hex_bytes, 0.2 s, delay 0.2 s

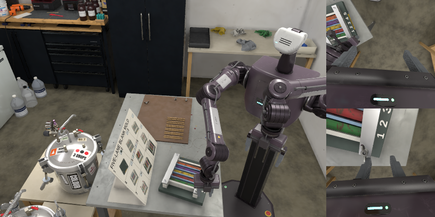R 189 1079 710, 1 100 0, 100 -1 -3, 43. L 372 759 665, 0 100 0, 76 0 -65, 110. Base. Camera 1162, 0 62 78, 100 1 0

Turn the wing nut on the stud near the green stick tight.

90D7B87FB7F68046FE9AF7FF800800800800800000800800800
